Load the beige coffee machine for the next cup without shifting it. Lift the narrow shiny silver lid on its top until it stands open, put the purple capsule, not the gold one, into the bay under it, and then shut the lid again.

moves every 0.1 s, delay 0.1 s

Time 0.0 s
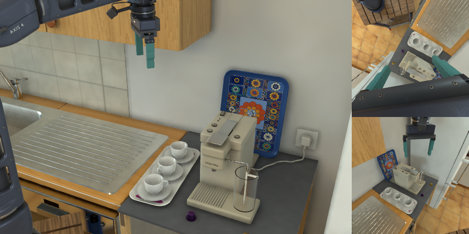C528 R474597527500600500468500595110e394556433

hold
R503503499501499499500
R508507497502497498500
R517515494504493496500
R527523492506489493500
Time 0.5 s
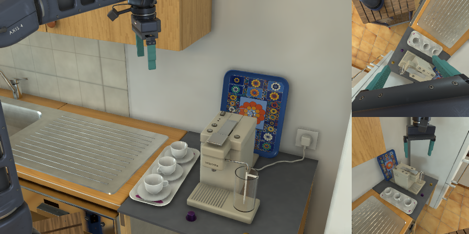C528 R476599526501600501466499594110e393557432

R536532490508485491500
R541537489509483489500
R544539488510482489500
R544540488510482488497
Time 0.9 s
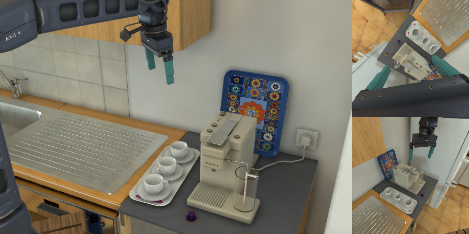C528 R488609523510599511450495587110e392557430

R544541489510482488500
R543541490510482488496
R542542492510482488500
R542543493510482488500
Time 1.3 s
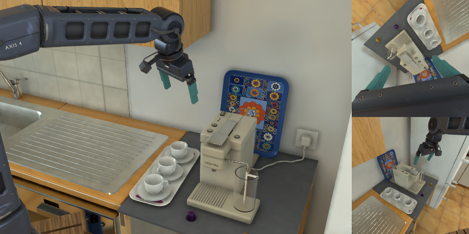C528 R502623519519595526432494573107e392557428

R541544496510482488500
R540545498510482488500
R537544502510483489500
R532543506510484489500
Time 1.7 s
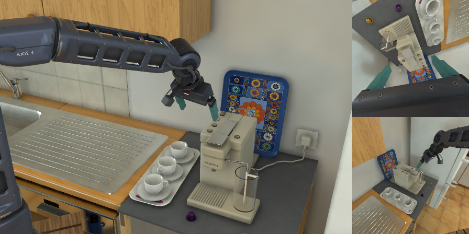C528 R516638518524588541418496556106e396557431

R525537509507487492500
R517529509
R510518507
R504509504
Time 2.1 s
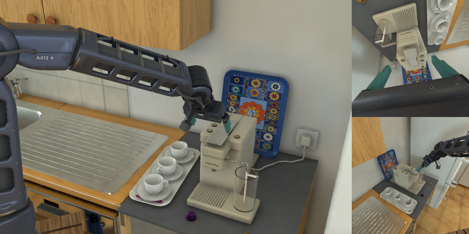C528 R524650520525582551410500544106e404557438

hold
hold
R500500501500500500493
R500503502
R501507504500500500479
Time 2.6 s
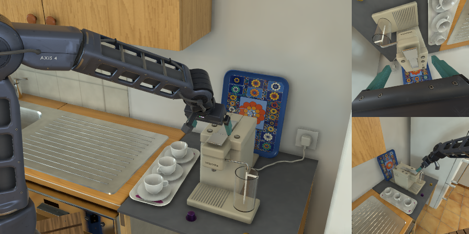C528 R525652521525582551410500544106e406557439

R503514507
R505521510500500500471
R506529514
R507533516
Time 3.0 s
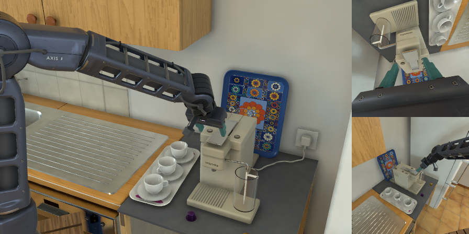C528 R526657524525582551410500544063e408557442

R507533517
R507529515
R506521512
R504514508
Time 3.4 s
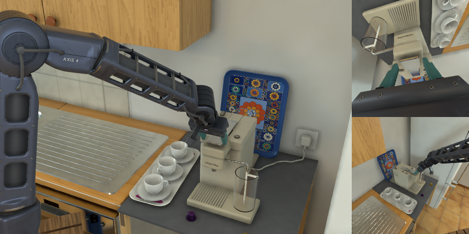C528 R529668529525582551410500544063e415559449

R502507505
hold
hold
R500500500500500500460
R500500500500500500460
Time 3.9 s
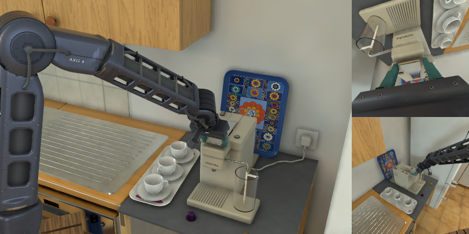C528 R529670531525582551410500544063e418559451

R500500500500500500460
hold
R500500500500500500460
R500500500500500500490
R500500500500500500490
R500500500500500500490
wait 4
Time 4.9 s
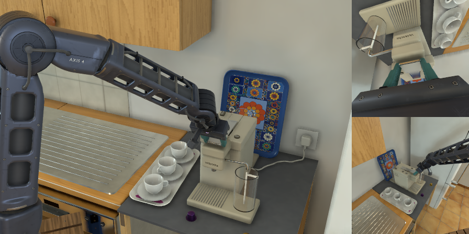C528 R529670531525582551410500544052e418559451

R500498500
R499495500
R499493499
R499490500
R500485500
R500478502500500500500
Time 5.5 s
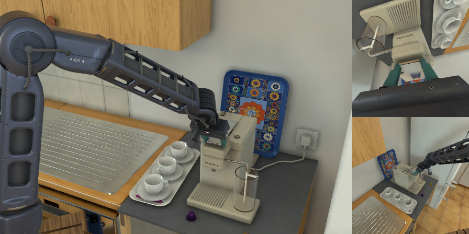C528 R529670531525583550410500544052e418559451

R501472504499500500500
R503469506497500502500
R504461510495500502500
R507457514494500503500
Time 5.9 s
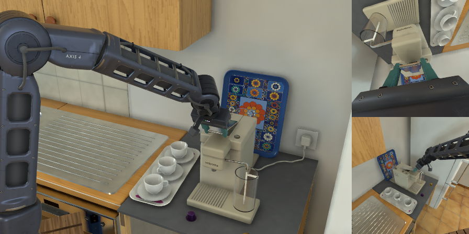C528 R530660532524585548410500544052e416559450

R509454520493500503500
R512454525493500503500
R514456530493500503500
R516459534493500503500e517508531
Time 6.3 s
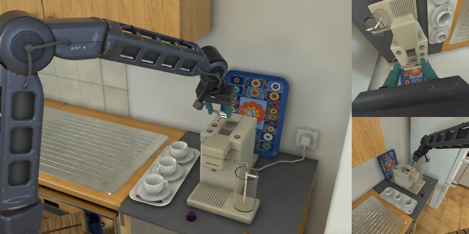C528 R533645538520589540410500544052e417559453

R518464538493500504500
R519468541493500504500
R520474543492500503500
R521479543493500503500
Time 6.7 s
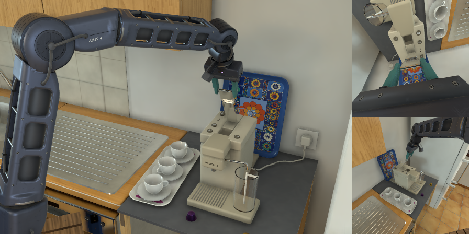C528 R539633551516594532411500545052e424563464

R521485543493499503500
R520490542494500503500
R518494539494500503500
R516498535495500502500
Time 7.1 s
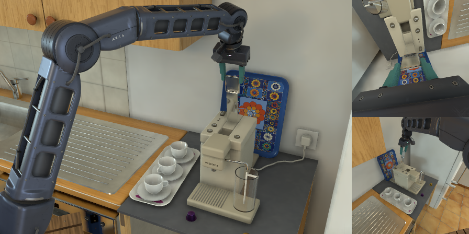C528 R546628565511597523410500544052e435570478

R513500528497500501500
R509501520498500501514
R505501511
hold
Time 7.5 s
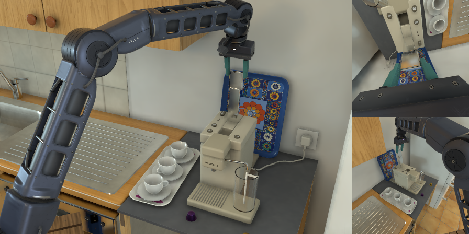C528 R551628573509598518410500544052e443578489

hold
R500500501
hold
hold
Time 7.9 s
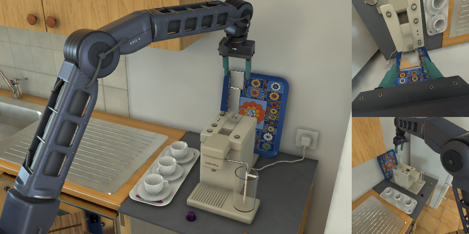C528 R551628574509598518410500544066e444579490

hold
R497500493
R493501485
R485504472
R479510461
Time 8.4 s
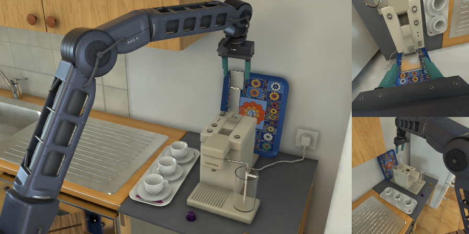C528 R549628571509598519410500544066e443577488

R473515451499500501500
R469521447497500501500
R468526446496500502500
R467530447495500502495
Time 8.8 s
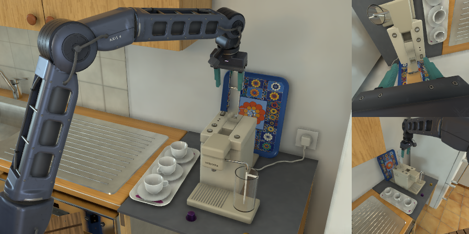C528 R541634555509598517410500544066e433569477

R468533448495500503500
R468535450494500503491
R469538451494500503500
R469540453494500503496
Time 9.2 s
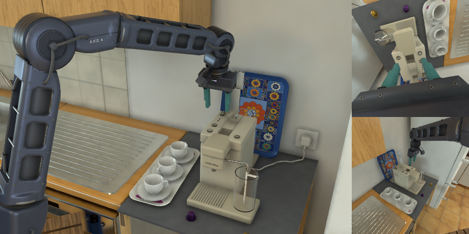C528 R530645538506599512410500545057e424563465

R471543455495500502500
R472546457495500502497
R473549459495500502500
R475552462495500503500
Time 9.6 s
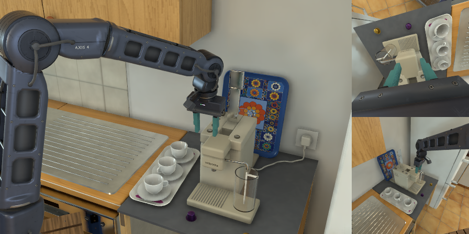C528 R520660523503600506410500544050e418560457

R477554466495500503500
R481557470496500502500e502501506
R484561476497500501500
R487563481
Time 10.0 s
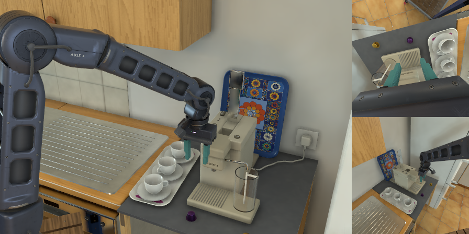C528 R512679512501600501410500545050e417560455

R491565487
R494565491
R497564496
R499559498
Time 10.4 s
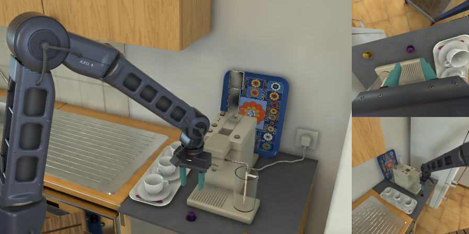C528 R509701507500600500410500544050e422562462

R500547500
R500534500
R500518500
R500508500
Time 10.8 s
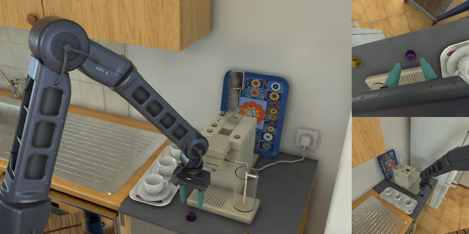C528 R509716507500600500410500544050e430566470

hold
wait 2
R499503499
R499507499500500500497
R499514499
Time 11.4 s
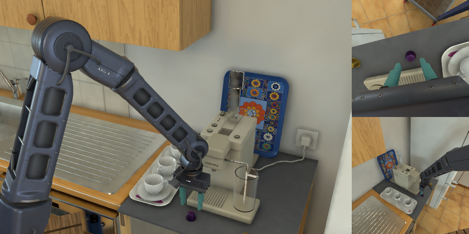C528 R509718507500600500410500544050e431567472

R499519500
R499519500
R499515500500500501497
R500508500
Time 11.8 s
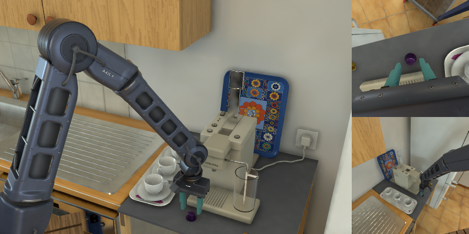C528 R509723507500600500410500544047e435569474

R500504500500500500497
R500501500
R500500500500500500497
hold
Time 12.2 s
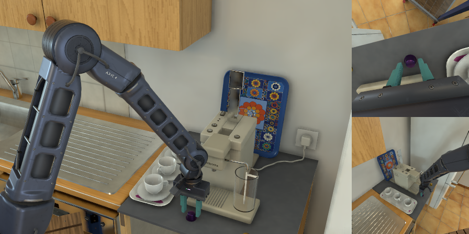C528 R508725507500600500410500544041e436569475

R500500500500500500497
hold
R500500500500500500497
hold
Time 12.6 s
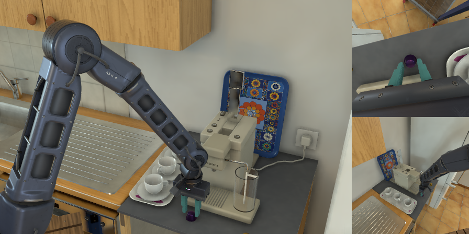C528 R509725507500600500410500544035e436569475

R500499500500500500497
hold
R500500500500500500497
R500500500
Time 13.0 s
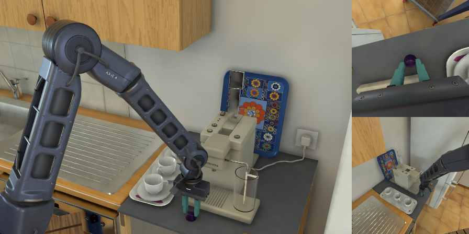C528 R509725507500600500410500544029e436569475

R500500500500500500497
hold
R500500500500500500497
hold
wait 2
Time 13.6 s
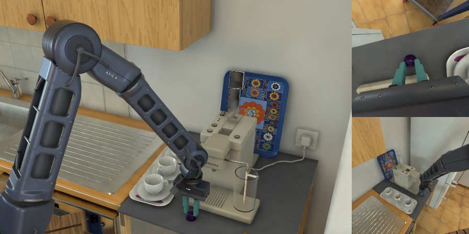C528 R509725507500600500410500544023e436569475

R500492500e493497499
R500482500
R500466500
R500453500
R500442500
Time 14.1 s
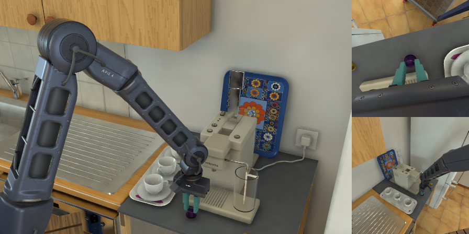C528 R509721507500600500410500544023e433568473

R500436501
R501434501
R501433501
R502433503
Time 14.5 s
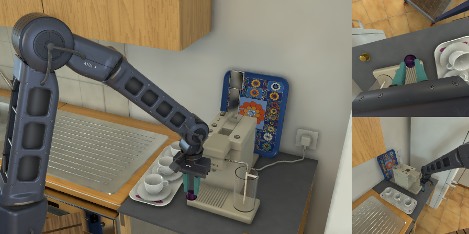C528 R509700507500600500410500544023e422562462

R503433504
R505434508
R508436512
R513440520
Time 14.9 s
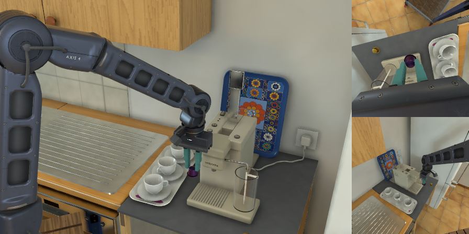C528 R510678508500600500410500545023e415559453

R519446527
R526457538
R532469546e522510536
R535483552e528514546
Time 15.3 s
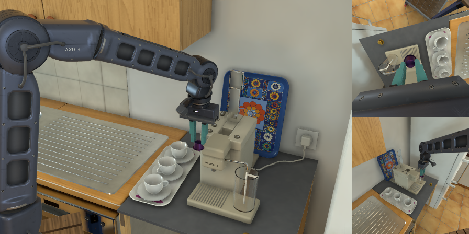C528 R515658516500600500410500544023e415559453

R537492554
R537500555
R538506554
R535513551
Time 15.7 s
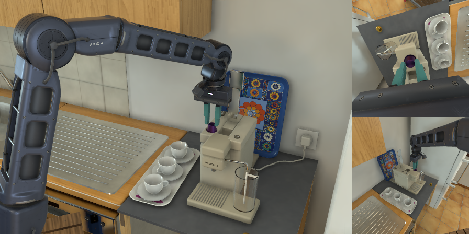C528 R528654534500600500410500544023e425565469

R531517545
R522518533
R515516521
R507511510
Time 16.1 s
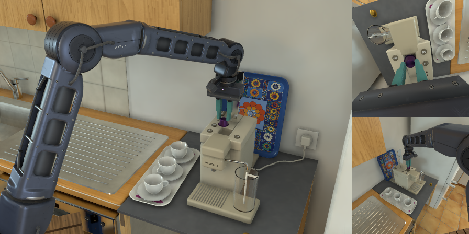C528 R538659550499600500410500544023e436572483

hold
hold
hold
R500502500
